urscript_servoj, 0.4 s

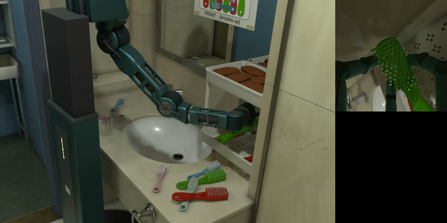R joints 62 41 53 86 -82 106, 519 -364 138, 64 36 -68, -70 -9 -71, 52, tips 0 -32 151, 32 19 151, -28 16 151. Torso joints 664. Base. Camera -636 -1215 855, 57 69 -43, 78 -63 3
servoj([1.0815, 0.7145, 0.9218, 1.4931, -1.4256, 1.8456])
rq_move(166)
set_thumb([0.000, -0.032, 0.151])
set_index([0.032, 0.019, 0.151])
set_middle([-0.028, 0.016, 0.151])
set_torso([0.664])
set_base([0.000, 0.000, 0.0000])

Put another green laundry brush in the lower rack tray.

servoj([1.0152, 0.7767, 0.8422, 1.2793, -1.4607, 1.8267])
rq_move(192)
set_thumb([0.001, -0.030, 0.150])
set_index([0.013, 0.012, 0.145])
set_middle([-0.015, 0.016, 0.148])
